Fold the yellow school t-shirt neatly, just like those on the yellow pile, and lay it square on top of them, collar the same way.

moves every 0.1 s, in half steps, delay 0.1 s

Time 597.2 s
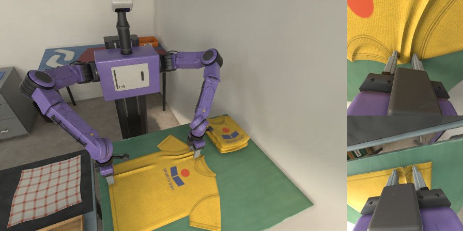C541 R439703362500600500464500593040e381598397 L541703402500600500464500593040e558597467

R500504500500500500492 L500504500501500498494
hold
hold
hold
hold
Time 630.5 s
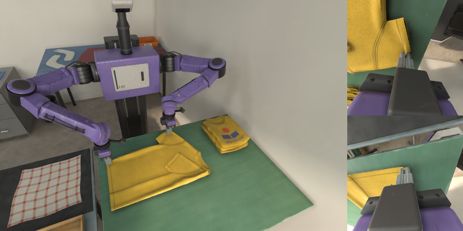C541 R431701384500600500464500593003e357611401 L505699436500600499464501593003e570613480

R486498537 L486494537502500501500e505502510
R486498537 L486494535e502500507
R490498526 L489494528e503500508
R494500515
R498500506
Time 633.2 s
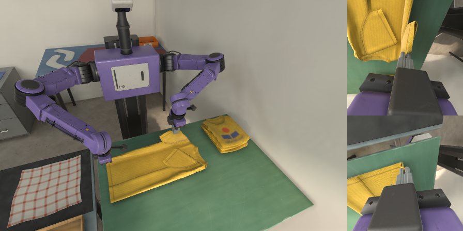C541 R432693381487594532466465587003e369608397 L515674412494599515464484592003e565603473

R507506481530500511500 L528530432521500508500
R506508483530500511500 L527538435521500508500
R506508483528500511500 L523540440521500508500
R506506490521500508500 L516530457515500506500
L509518476
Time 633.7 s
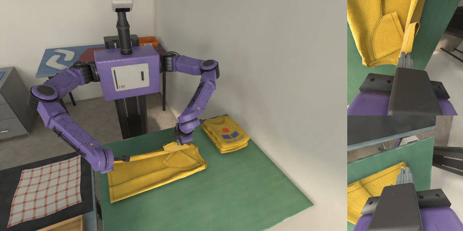C541 R434694377480584551469445578003e382612394 L520680398488595530466468588003e556608460

hold
hold
hold
hold
hold
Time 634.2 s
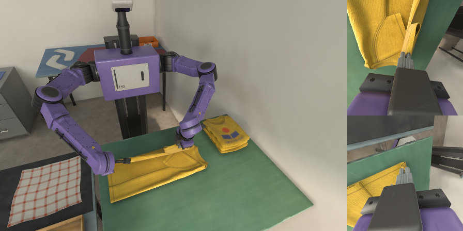C541 R434695377479582554470443576003e385613393 L521681397488594532466466588003e553610456

hold
hold
hold
R500504496507500503500 L506516485506500502500e485522484
R502508494513500505500 L511532472511500504500
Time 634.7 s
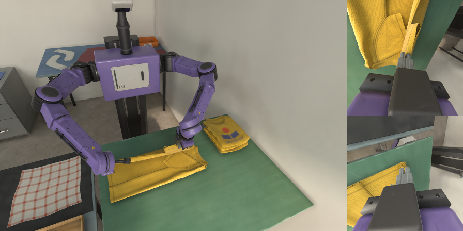C541 R434695377479582554470443576003e385613393 L521681397488594532466466588003e553610457

R504512491519500507500 L515548461517500506500
R504514491521500508500 L516550457517500506500
R504512491517500506500 L514548465513500505500
R504510495513500505500 L511544472509500504500
R501510496509500505500 L509544478506500502500
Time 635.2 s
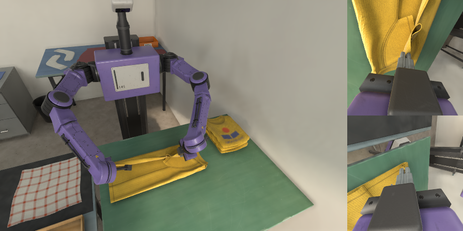C541 R435697375476574563473433569003e394618393 L524690389484590541468456584003e543619448

R501510498509500505500 L508540479504500501500
R501508498 L504530484
L504516491502500501500
hold
hold
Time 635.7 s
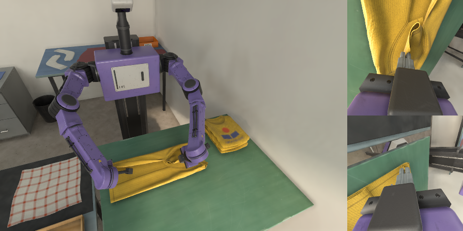C541 R435699374474571566475429566003e399621393 L525696386483588544468453582003e534627443

hold
hold
R501496498496500499511 L501498498498500499511
R501494496493500497520 L501496496496500499520
R503490493487500495500 L503494493493500497500
R504490489483500494509 L505494487493500497509
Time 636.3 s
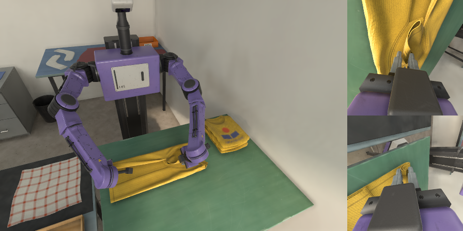C541 R435698374475572565474430567023e398620393 L525696386483588543468453583023e534627443

R506490483482500491500 L506494485491500496500
R506490483482500491500 L506496483493500497500
R505494487485500494500
L503498493496500499500
R501498498496500499500
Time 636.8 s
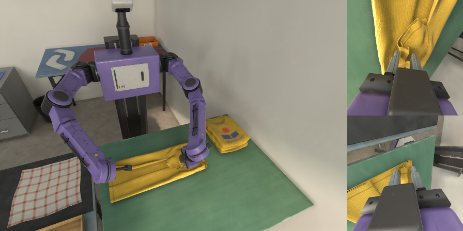C541 R436696371478580556471440574032e393617393 L526695383485591539467458585032e534625443

hold
R500500500 L500500500
hold
hold
R500500500498500499500
R502502494489500496500 L503502493493500497500
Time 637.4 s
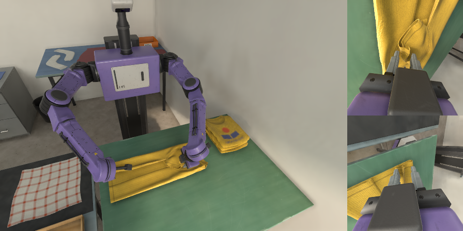C541 R436696371479581555471441575032e392616393 L526695383485591538467459585032e534625443

R505502487479500492500 L506502485485500494500
R507504481470500489500 L508504479479500492500
R508502479466500487500 L509502476478500491500
R509502478465500486500 L509504476478500491500
R509502478465500486500 L510502474476500491500
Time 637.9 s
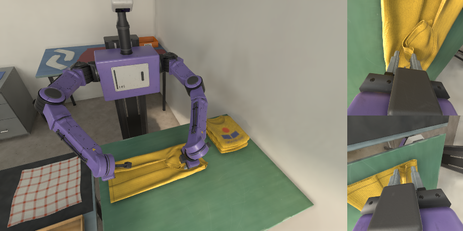C541 R437697369483589543468453583032e387614393 L527696380488595530466468588032e538623445

R509502476467500485500 L512500475478500491500e525490512
R512502475471500487500 L510498474479500492500e520494510
R512502475473500487500 L510498474481500493500
R513502473472500489500 L511498472481500493500
R511504472472500489500 L511496472481500493500
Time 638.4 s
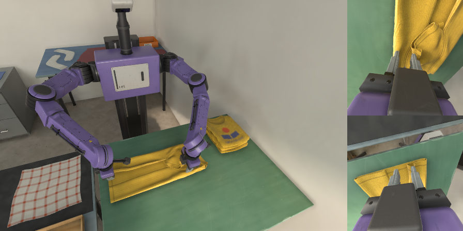C541 R439697364492597523465476590032e379612394 L529696375494599515464484592032e542620447

R510500474474500490500 L510494474483500494500
R509492478478500491500 L508486479485500494500
R506482483481500493500 L506480485487500495500
R505476487485500494500 L504472489489500496500
R504470489489500496500 L505468493491500496500
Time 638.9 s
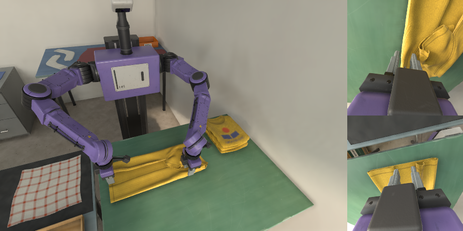C541 R441697359498600506464494593032e375611395 L531694370498600504464495593032e543618448

R504456491493500497500 L501454498
R503442493 L498442506
R502430494498500499500 L496430509e514464514
R502426494 L495430513e515466516
R501446496 L496448509
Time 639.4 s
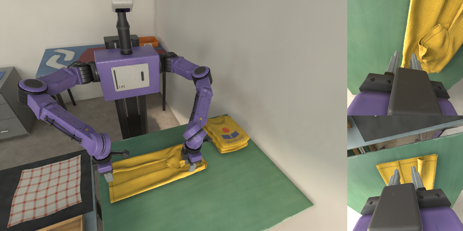C541 R442688357500600500464500593032e373606396 L531685370500600500464500593032e546612450

R501470498
hold
hold
hold
hold
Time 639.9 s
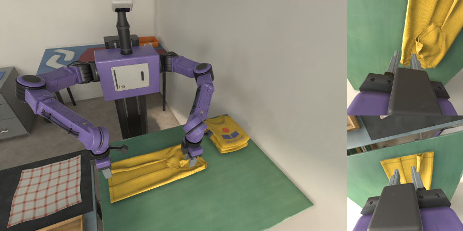C541 R442681356500600500464500593032e372603397 L531679371500600500464500593032e547609452

R501502496500516500500 L469504503497486501500
R504504489500532500500 L437508504497470501500
R508508486500546500500 L411510504495458502500
R506508483500550500500 L402510505495454502500
R506508483500550500500 L399512506495454502500e473484486
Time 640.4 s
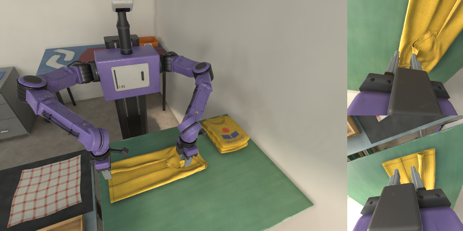C541 R443681355500600500476500597032e373604396 L524679371499600499453501588032e546607451

R509506482500550500503 L399512506495454502503e470488484
R509508482500550500500 L399512506495454502500
R509508482498552499500 L399512506495454502500
R506508483498552499500 L399512506494454504500
R506506483498552499500 L399512506494454504500
